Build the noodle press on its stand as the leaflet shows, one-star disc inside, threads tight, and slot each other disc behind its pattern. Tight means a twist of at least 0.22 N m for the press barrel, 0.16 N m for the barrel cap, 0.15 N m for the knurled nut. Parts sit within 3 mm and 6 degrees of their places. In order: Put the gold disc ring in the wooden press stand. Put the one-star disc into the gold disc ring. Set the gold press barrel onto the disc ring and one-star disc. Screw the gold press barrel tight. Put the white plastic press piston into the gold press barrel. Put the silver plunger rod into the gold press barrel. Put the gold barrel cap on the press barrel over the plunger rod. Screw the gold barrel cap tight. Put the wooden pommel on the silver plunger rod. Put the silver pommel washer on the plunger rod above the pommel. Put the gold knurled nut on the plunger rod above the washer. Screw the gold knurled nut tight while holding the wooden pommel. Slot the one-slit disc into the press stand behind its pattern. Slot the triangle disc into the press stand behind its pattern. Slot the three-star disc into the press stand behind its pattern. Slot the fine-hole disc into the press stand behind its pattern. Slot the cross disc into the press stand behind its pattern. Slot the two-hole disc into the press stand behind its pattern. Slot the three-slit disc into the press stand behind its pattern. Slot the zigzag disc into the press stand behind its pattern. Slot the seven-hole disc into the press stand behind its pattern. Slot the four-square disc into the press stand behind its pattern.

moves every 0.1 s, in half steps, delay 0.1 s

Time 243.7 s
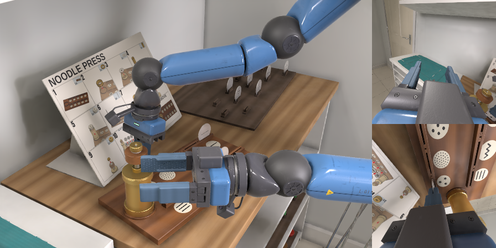C531 R471652453490599488576500435001e554577477 L481602375400500492492500600064e619605387

hold
hold
hold
hold
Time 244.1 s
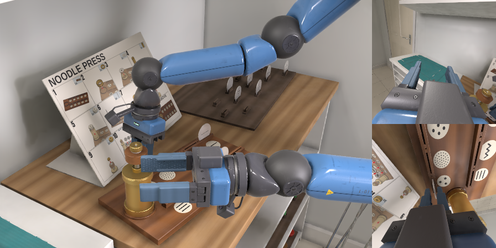C531 R471652453490599488576500435018e554577477 L481602375400500492492500600064e619605387

hold
hold
hold
R503474503
R503450508
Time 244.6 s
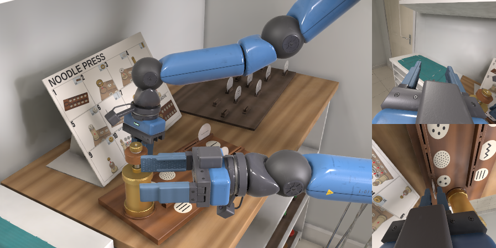C531 R471652453490599488576500435018e554577477 L481602375400500492492500600064e619605387

R511446524500498500500
R523456543501498499500
R536474570503496497500
R546492595504494498500
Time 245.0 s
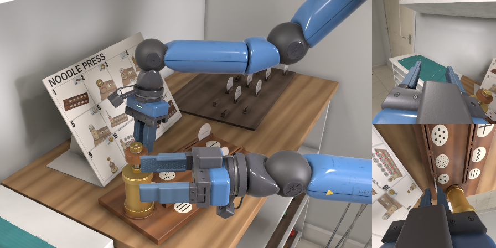C531 R473643457490599488576500436018e558583480 L481602375400500492492500600064e619605387

R553504608504494498500
R555506612503496497500
R555506612503496497500
R556508611503494497500
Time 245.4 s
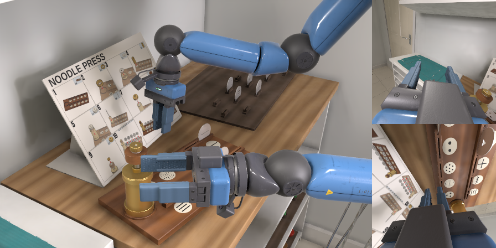C531 R485641480491599490579501438018e569592489 L481602375400500493493500600064e619605387

R556508611504494496500
R553506611506494497500
R553506611506494497500
R555508612503494497500
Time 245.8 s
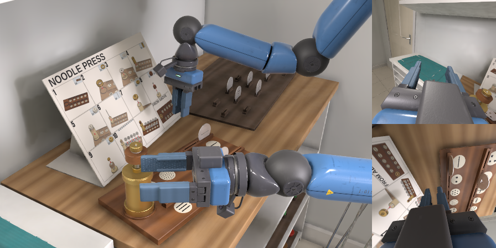C531 R496642504493599492581501442018e578597497 L481602375400500493493500600064e619605387

R555506612503494497500
R555506612506494497500
R553506611506494497500
R555506609504496498500
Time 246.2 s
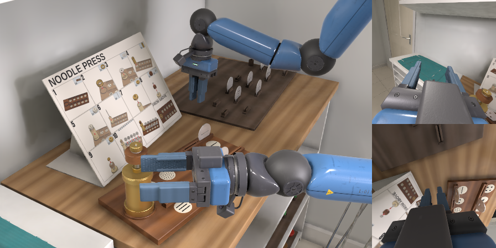C531 R507643526495600494584501445018e585599504 L481602375400500493493500600064e619605387

R555506609503496497500
R555506609504494496500
R553504611506494497500
R553504611504494498500
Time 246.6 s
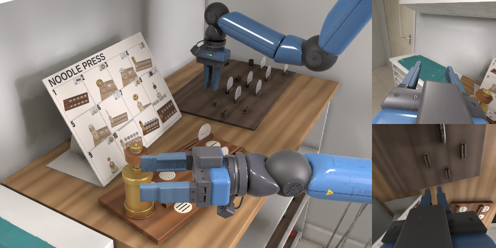C531 R521645553497600496586500449018e588599512 L481602375400500493493500600064e619605387

R553504611504494498500
R553506608506496497500
R547504600503496497500
R541504586503496497500
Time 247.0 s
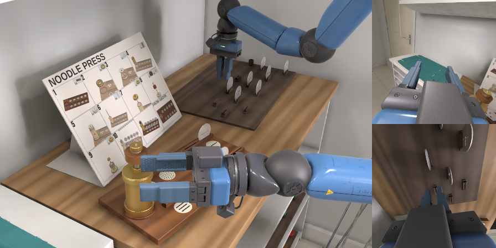C531 R531646574498600498588501453018e589596522 L481602375400500493493500600064e619605387

R527512557
R514522526503498500500
R503514508
R500504500
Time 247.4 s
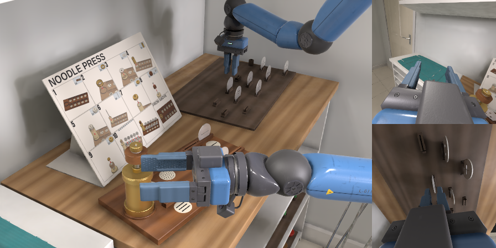C531 R539649590500600499589500455018e589594529 L481602376400500493493500600064e619605387

hold
hold
hold
hold
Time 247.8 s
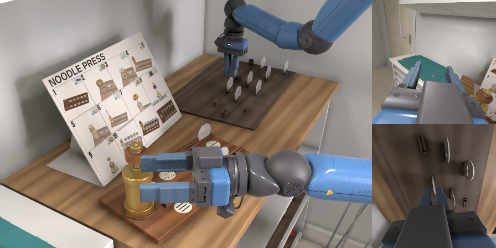C531 R539650590500600500589500455018e589594529 L481602375400500492492500600064e619605387

hold
hold
R500510500
R500520500
R500522500
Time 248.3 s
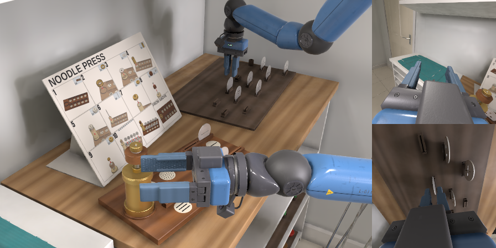C531 R539650590500600500589500455018e589594529 L481602375400500492492500600064e619605387

R500520500
R500512500
hold
R501500499
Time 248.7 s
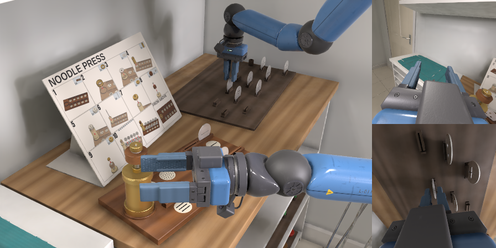C531 R539655590500600500589500455018e589594529 L481602375400500492492500600064e619605387

R501500499500500500482
hold
hold
hold
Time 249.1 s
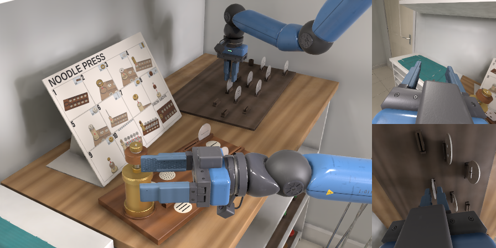C531 R539655590500600500589500455011e589594528 L481602375400500492492500600064e619605387

hold
hold
R500476500
R499454499
